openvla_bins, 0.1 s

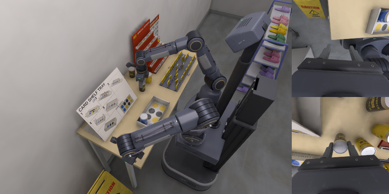R -25 -92 1290, 2 62 79, 24 -77 60, 45. L -38 275 918, 15 42 89, 51 -81 29, 60. Base. Camera 1851, -2 -62 -79

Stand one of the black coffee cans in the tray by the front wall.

128 127 127 128 128 128 82 128 128 128 128 128 128 140 128 128 128
